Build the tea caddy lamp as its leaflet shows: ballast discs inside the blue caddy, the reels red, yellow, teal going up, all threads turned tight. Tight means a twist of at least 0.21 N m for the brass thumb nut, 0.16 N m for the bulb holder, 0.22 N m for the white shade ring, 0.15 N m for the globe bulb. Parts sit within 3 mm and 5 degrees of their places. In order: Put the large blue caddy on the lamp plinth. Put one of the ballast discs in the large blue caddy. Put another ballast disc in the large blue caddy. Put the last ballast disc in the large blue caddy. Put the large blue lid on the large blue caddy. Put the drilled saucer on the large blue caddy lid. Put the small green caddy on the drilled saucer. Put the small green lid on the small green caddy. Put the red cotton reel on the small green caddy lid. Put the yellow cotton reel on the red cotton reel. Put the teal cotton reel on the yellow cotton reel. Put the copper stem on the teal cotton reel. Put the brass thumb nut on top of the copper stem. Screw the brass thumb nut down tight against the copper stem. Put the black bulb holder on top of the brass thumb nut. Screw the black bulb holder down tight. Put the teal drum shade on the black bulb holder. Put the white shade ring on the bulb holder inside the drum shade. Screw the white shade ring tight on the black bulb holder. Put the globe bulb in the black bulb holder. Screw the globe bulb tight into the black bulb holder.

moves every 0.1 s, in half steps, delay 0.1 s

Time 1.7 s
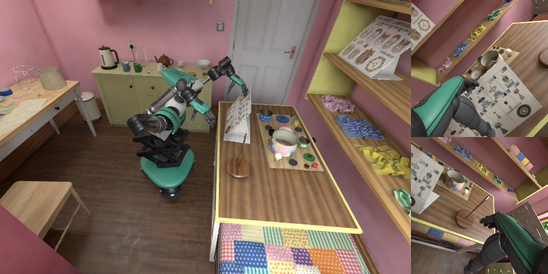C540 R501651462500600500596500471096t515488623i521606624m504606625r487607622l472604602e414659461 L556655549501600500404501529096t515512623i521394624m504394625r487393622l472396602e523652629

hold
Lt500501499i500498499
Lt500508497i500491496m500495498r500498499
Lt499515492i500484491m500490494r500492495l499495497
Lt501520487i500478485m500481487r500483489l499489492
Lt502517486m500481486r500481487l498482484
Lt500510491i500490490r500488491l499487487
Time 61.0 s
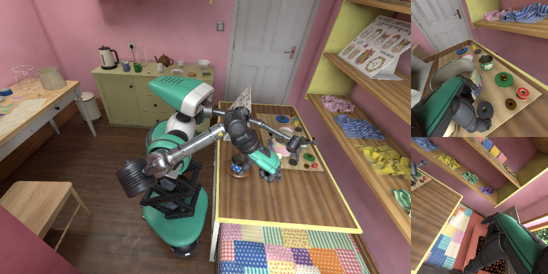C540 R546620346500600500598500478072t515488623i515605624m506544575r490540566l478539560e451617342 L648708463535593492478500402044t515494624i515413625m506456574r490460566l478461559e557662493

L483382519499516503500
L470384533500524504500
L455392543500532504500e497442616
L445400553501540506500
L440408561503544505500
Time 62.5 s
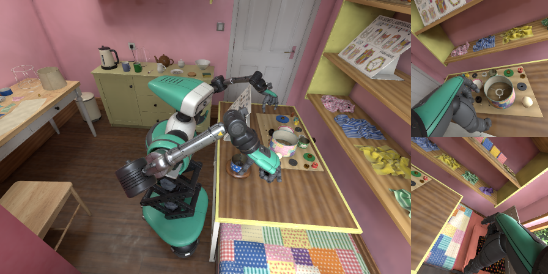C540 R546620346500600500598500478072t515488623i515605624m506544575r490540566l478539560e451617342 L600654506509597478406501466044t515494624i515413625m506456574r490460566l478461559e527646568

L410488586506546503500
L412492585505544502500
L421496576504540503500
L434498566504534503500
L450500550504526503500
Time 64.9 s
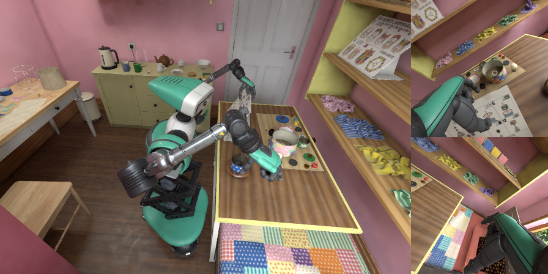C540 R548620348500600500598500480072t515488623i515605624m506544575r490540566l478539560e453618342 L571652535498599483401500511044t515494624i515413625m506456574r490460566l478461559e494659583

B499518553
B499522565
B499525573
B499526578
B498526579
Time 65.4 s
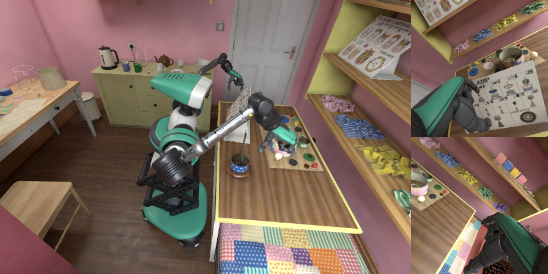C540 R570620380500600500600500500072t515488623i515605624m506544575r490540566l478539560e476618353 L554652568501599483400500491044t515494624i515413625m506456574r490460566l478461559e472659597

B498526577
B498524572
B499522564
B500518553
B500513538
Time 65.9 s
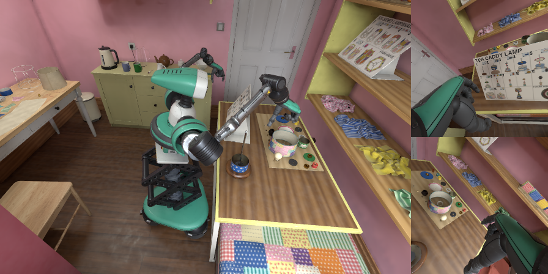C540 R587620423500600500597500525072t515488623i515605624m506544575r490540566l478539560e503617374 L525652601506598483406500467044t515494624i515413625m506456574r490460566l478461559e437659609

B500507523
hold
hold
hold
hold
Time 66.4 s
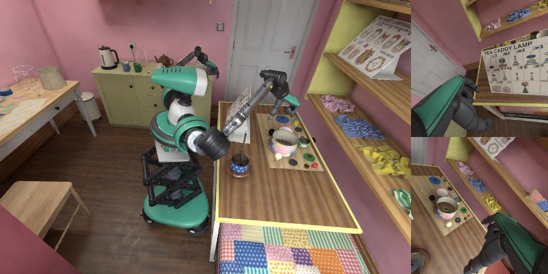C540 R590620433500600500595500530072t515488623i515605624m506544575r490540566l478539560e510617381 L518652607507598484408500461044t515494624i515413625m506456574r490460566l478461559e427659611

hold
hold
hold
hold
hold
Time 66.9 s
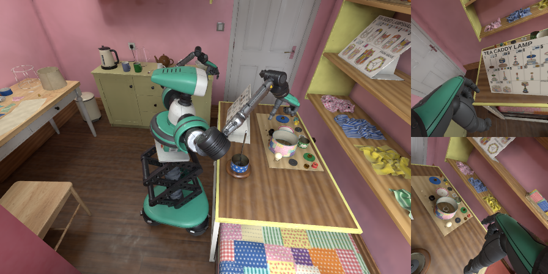C540 R590620433500600500595500530072t515488623i515605624m506544575r490540566l478539560e510618381 L518652607506598484408500461044t515494624i515413625m506456574r490460566l478461559e427659611

hold
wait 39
R510520506503508501500t500502501i500492502
R525544512505518502500t500507502i500487502
R539570517508526502500t500512501i500484501
R552584519511528503500t500513501i500489500
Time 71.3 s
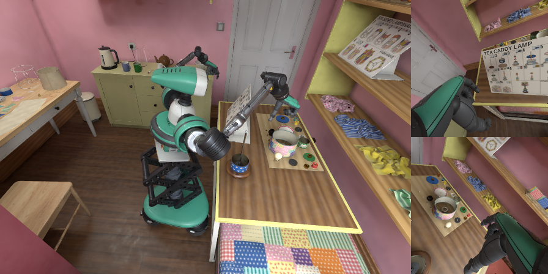C540 R592624434500600502597500525066t515490624i515598625m506544575r490540566l478539560e511618381 L518652607507598484408500461044t515494624i515413625m506456574r490460566l478461559e427659611

R563596520514528501500t500510500i500497500
R571600518514526501500i500498500
R578600514513520499500t500504499
R582596512513514499500t500502500i500490500m500500499l501500499
R586594512515506499500t500500499i500499500
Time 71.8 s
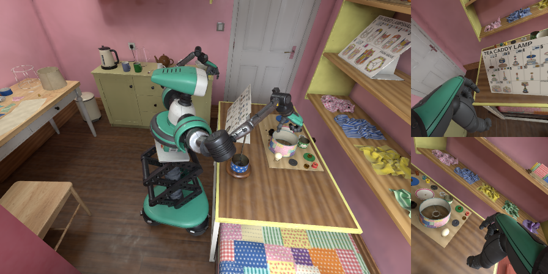C540 R607647439499599512600501503046t515504625i515587625m506544575r490540566l478539560e517621382 L518652607507599484408500461044t515494624i515413625m506456574r490460566l478461559e427659611

R590592510515502499500t500503500i500497500
R589592513513496499500t500501500i500505500
R587594516512492498500t500501500i500503500
R580598525512492498500m500500501
R572602531512494498500
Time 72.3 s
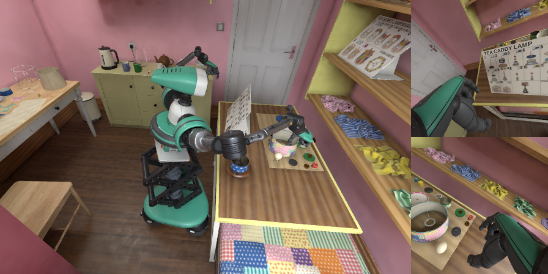C540 R629671443498597523600501503043t515507625i515586626m506544574r490540566l479539559e531624388 L518652607507599484408500461044t515494624i515413625m506456574r490460566l478461559e427659611

R561604540512496498500
R550608545512500498500
R541610550511502499500
R535608551511502499500
R527598549508502498500
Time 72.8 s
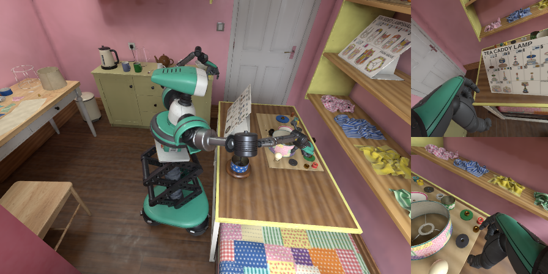C540 R643698453497595532600501506044t515507624i515587626m506544575r490540566l479539559e545633398 L518652607507599484408500461044t515494624i515413625m506456574r490460566l478461559e427659611

R518586540505504497500
R511566528504504498500
R505548518504502498500
R504524507
R502508504
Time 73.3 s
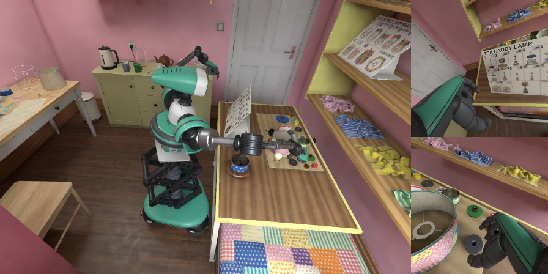C540 R647717462498593536600501504044t515507624i515587626m506544575r490540566l479539559e553641407 L518652607506598484408500461044t515494624i515413625m506456574r490460566l478461559e427659611

hold
hold
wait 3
R498498501
hold
hold
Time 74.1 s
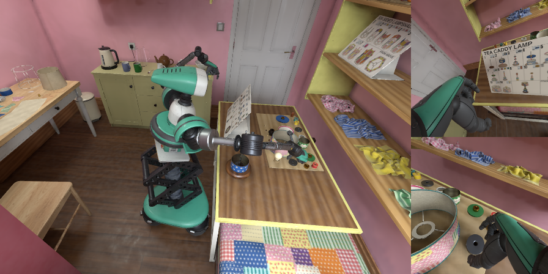C540 R647718463499593536600500504044t515507624i515587626m506544575r490540566l479539559e554641407 L518652607506598484408500461044t515494624i515413625m506456574r490460566l478461559e427659611

hold
R502516499
R503534496
R503542496
R503534496
R502520499
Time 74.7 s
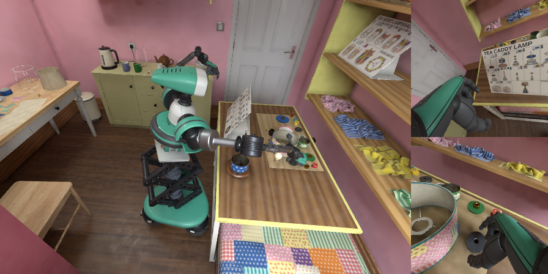C540 R647725462498593536600500504044t515507624i515587626m506544575r490540566l479539559e555644408 L518652607506598484408500461044t515494624i515413625m506456574r490460566l478461559e427659611

hold
hold
hold
R500502500
R500504500
hold
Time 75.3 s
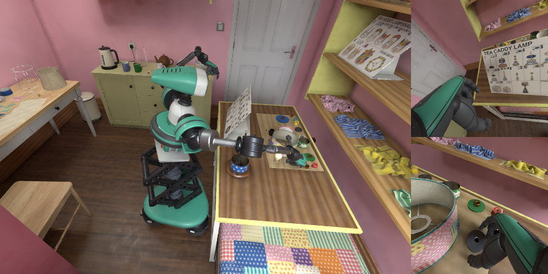C540 R648727462499593536600500504044t515507624i515587626m506544575r490540566l479539559e555645409 L518652607506598484408500461044t515494624i515413625m506456574r490460566l478461559e427659611

hold
Rt500505500i500495500
Rt500511500i500489500
Rt500512500i500489500
Rt500502500i500499500
Rt500503500i501496500m500500498r500501499l500500499
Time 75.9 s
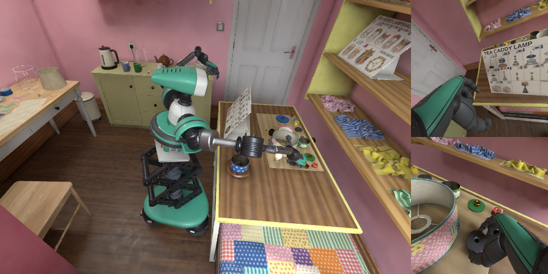C540 R648727462499593536600500504033t516514625i515580626m506544574r490540566l479539559e555646409 L518652607507598484408500461044t515494624i515413625m506456574r490460566l478461559e427659611

Rt500507499i501492499m500500497r500500497l500500497
Rt500509499i501490499m500500497
Rt500512498i501488498m500500497r500500497
Ri501488498m500500497r500500497l501501497
Rm500500497
Rt500512499m500500497r500500497
Rm500500497r500501497l500500498
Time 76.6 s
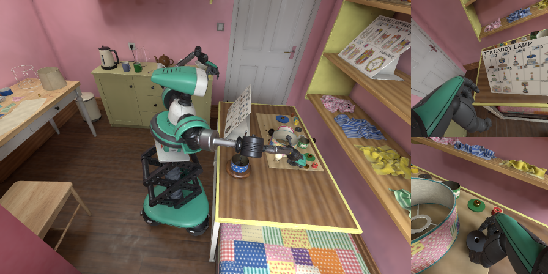C540 R648727462499593536600500504031t516516624i516578625m506544569r490540561l479540554e555646409 L518652607507598484408500461044t515494624i515413625m506456574r490460566l478461559e427659611

hold
Rm500500497r500501498l500501498
hold
hold
R500488500i500488499m500501498r499501499l500501499
R500466500
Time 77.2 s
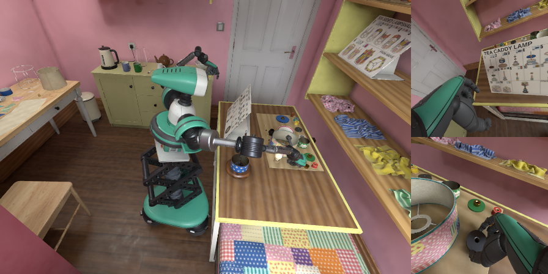C540 R647727462498593536600500504030t516516624i516578625m506544565r491541557l479541552e555646409 L518652607507598484408500461044t515494624i515413625m506456574r490460566l478461559e427659611

R496434500502496499500
R485408497500492500500r500501499
R467396493500486500500
R445396487499476498500
R424404482500466500500
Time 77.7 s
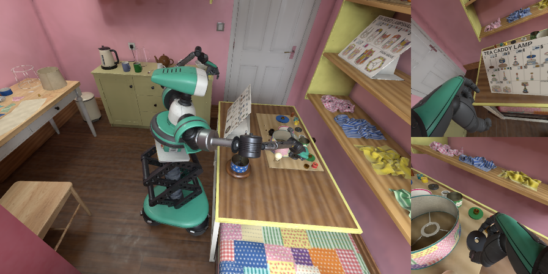C540 R643709461496593536599500511031t515516625i515578626m506545563r490542556l478542551e551639403 L518652607506598484408500461044t515494624i515413625m506456574r490460566l478461559e427659611

R412412478500460500500
R408416478500456500500
R404420475500452500500
R402424476501450502500
R401426474501450502500
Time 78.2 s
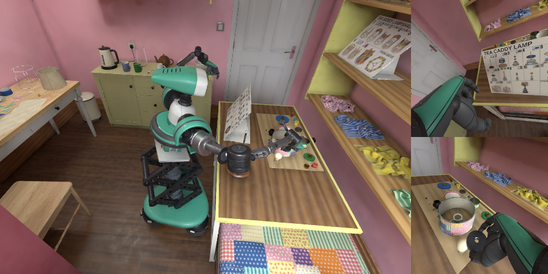C540 R621688455485593532590499544031t515516625i515578626m506545563r490542556l478542551e537640385 L518652607506598484408500461044t515494624i515413625m506456574r490460566l478461559e427659611

R400426475501450502500
R400426475501452502500
R401426477499454503500
R402424479498456501500
R403422481498458501500
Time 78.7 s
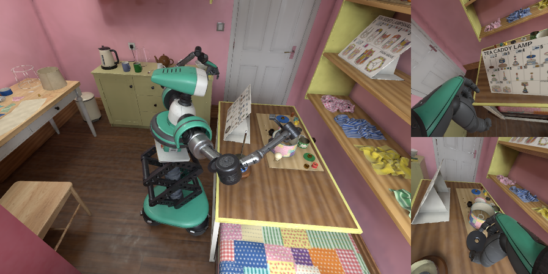C540 R597670449473593524566500575031t515516625i515578626m506545563r490542556l478542551e526646376 L518652607506598484408500461044t515494624i515413625m506456574r490460566l478461559e427659611

R403422481499460503500
R410426481499464503500
R419434485499468503500
R434448488501474502500
R450462491501480502500
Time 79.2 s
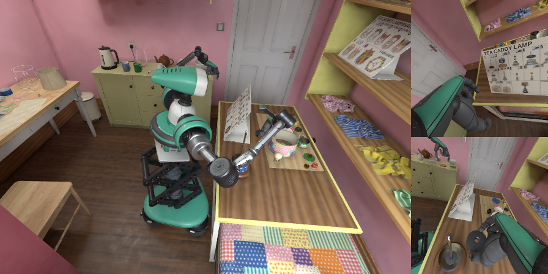C540 R575653444467593515541500591031t515516625i515578626m506545563r490542556l478542551e522648373 L518652607506598484408500461044t515494624i515413625m506456574r490460566l478461559e427659611

R468478495499488503500
R485490497498494501500
hold
hold
hold
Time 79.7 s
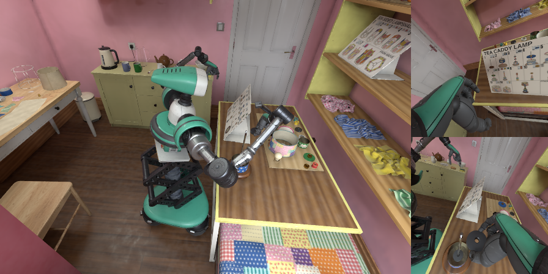C540 R569649443466593512534500594031t515516625i515578626m506545563r490542556l478542551e521648373 L518652607506598484408500461044t515494624i515413625m506456574r490460566l478461559e427659611

R477498513
R455500527
R447504532
R454508525
R472506515
hold
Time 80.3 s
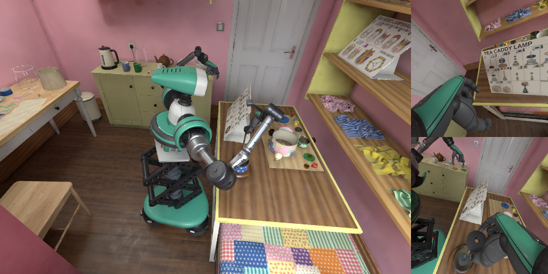C540 R560650448466593512534500594031t515516625i515578626m506545563r490542556l478542551e519651371 L518652607506598484408500461044t515494624i515413625m506456574r490460566l478461559e427659611

hold
hold
hold
R500502500
R500506500
R500510500
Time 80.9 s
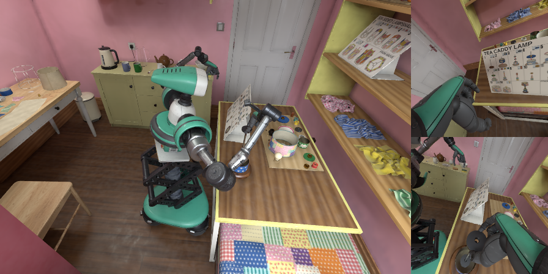C540 R559651449466593512534500594031t515516625i515578626m506545563r490542556l478542551e519652371 L518652607506598484408500461044t515494624i515413625m506456574r490460566l478461559e427659611

R500510500
R500510500
hold
hold
hold
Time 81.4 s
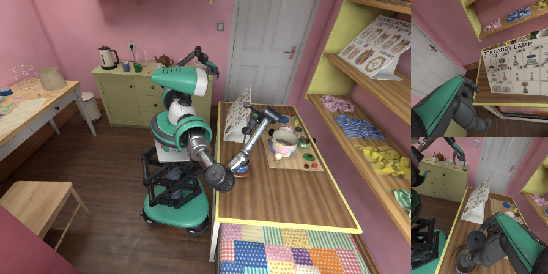C540 R559653449465593512534500594031t515516625i515578626m506545563r490542556l478542551e518653371 L518652607506598484408500461044t515494624i515413625m506456574r490460566l478461559e427659611

R500502500
R500522500
R500546500
R500572500
R500588500
R500602500
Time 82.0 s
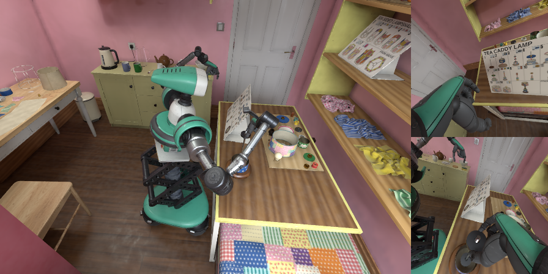C540 R559662449465593512534500594031t515516625i515578626m506545563r490542556l478542551e517659370 L518652607506598484408500461044t515494624i515413625m506456574r490460566l478461559e427659611

R500608500
R501610502
R501610502
R501610502502500499500
R501606502
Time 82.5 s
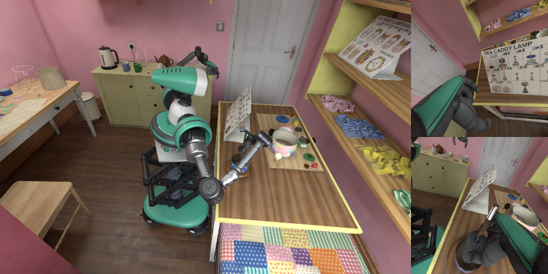C540 R559689449465593512534501594031t515515625i515578626m506545563r490542556l478542551e510673369 L518652607507598484408500461044t515494624i515413625m506456574r490460566l478461559e427659611

R501590502
R501570502
R502546499500500500500
R500528500
R500512500
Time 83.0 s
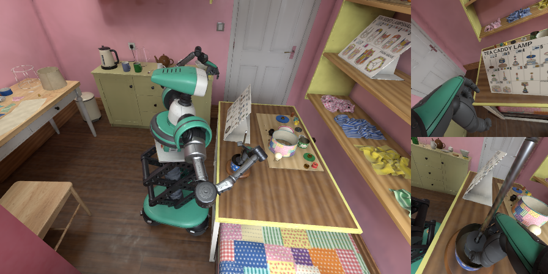C540 R559710449465593513534500594031t515515625i515577626m506545563r490542556l478542551e505680369 L518652607507599484408500461044t515494624i515413625m506456574r490460566l478461559e427659611

hold
hold
Rt500512498 L501498502500498500500
Rt500506499i501495499 L511494508500492500500
R503494501t500499500i500501500 L523488513500484500500
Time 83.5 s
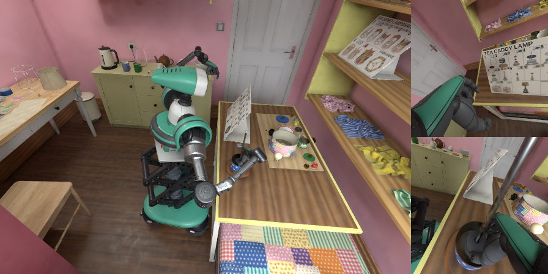C540 R559712449465593513534500594032t515515625i515577626m506545563r490542556l478542551e504680369 L518652607507598484408500460044t515494624i515413625m506456574r490460566l478461559e427659611

R506478499 L537482518500474500500
R513456495t500499500i500502500 L545478523500466500500
R530436484500504500500t500496500i500505500m500499503r500499502l500499501 L548478524500466500500
R544426471497508499500i500506500m500499506r500497503l500499504 L545480523500470500500
R549420452498516496500i500504500r500498506l500499503 L535484517502476499500
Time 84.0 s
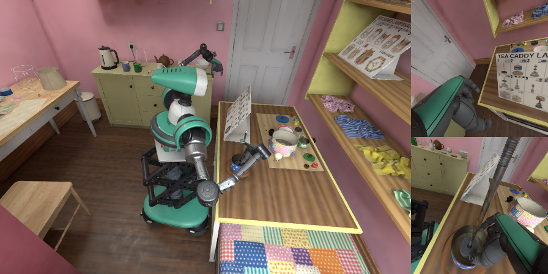C540 R563703447466593513536500593036t515512625i515581626m506544565r490542557l478541552e507678369 L528647612510598485420499440044t515494624i515413625m506456574r490460566l478461559e436655614

R544416439498524496500t500499500m500500506l501499505 L523488513502482499500
R529412429497532495500m500500505r500500503 L510492506502488499500
R514408426494540494500m500500505r500500502l501499504e486512499 L504496503
R508406427493546492500r500500502e486508499
R509404433491550491500r500500502l500500502
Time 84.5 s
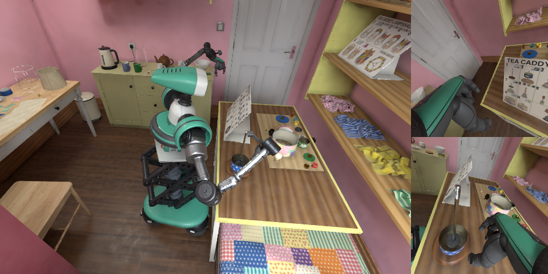C540 R572681432474595519558500581039t515510625i515583626m506544573r490540563l479539558e508677369 L533646615512598487428500431044t515494624i515413625m506456574r490460566l478461559e443652615

R519406444490552490500r500500502l500500501
R531412453489552492500r500500502
R541422466489546492500
R547436478490538494500
R542454488491530496500
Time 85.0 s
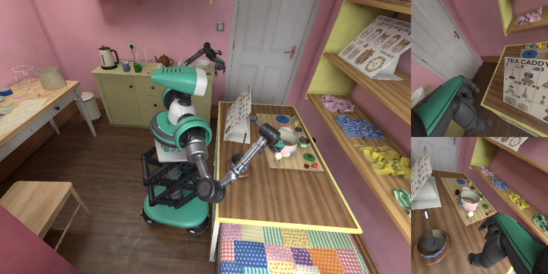C540 R579659420489598519586500551039t515510625i515583626m506544574r490540566l479539559e510671368 L532646615512598487428500431044t515494624i515413625m506456574r490460566l478461559e443652615

R536468494494522497500
R520482498
R508494498497504499500
hold
hold
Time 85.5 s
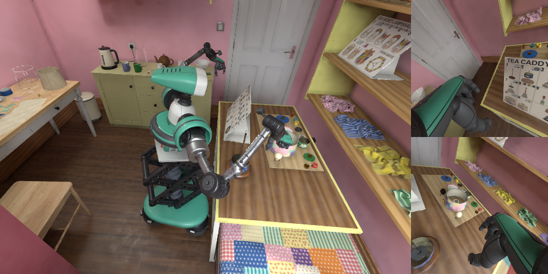C540 R586654418493598516592501539039t515510625i515583626m506544574r490540566l479539559e514663369 L532646615512598487428500431044t515494624i515413625m506456574r490460566l478461559e443652615

hold
hold
hold
L498498501
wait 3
R498494501 L500494500
R497480499501500497500e500488500 L497480499e500488500
R496462500e498472501 L495462498e500472500
R495446498e498454501 L495446498e504462500
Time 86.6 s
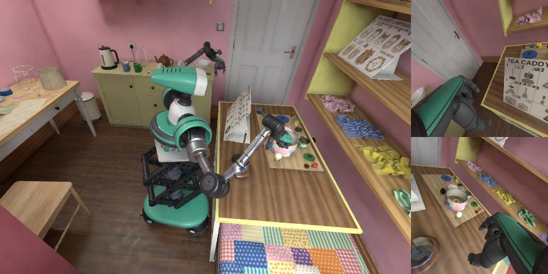C540 R585653418493599516592500539039t515510625i515583626m506544574r490540566l479539559e514662369 L532644615512598487428500431044t515494624i515413625m506456574r490460566l478461559e443651615

R496452497e496452502 L495454498502500499500e504464500
R500464500e494458501 L499464498e503470501
R501466502e492460498 L502466499e500468500
R501464502e492456498 L503464501e502464499
R500468500e491460500 L498466501e499466498
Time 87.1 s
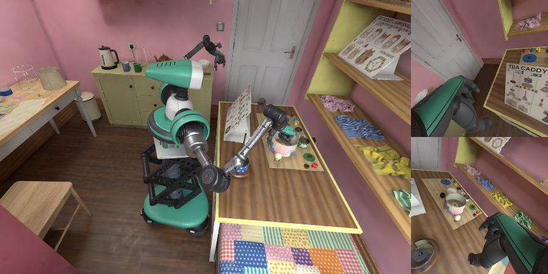C540 R585641418494599516592499539039t515510625i515583626m506544574r490540566l479539559e513651368 L531633614513598488427501431044t515494624i515413625m506456574r490460566l478461559e444642614

R500466500e492458498 L498466501e500466500
R500464500e491456500 L500466500e502466499
R500464500e492456498 L502466499e501466497
R501468502e491458500 L502468499e501468497
R503466501e493454499 L503466501e507470496
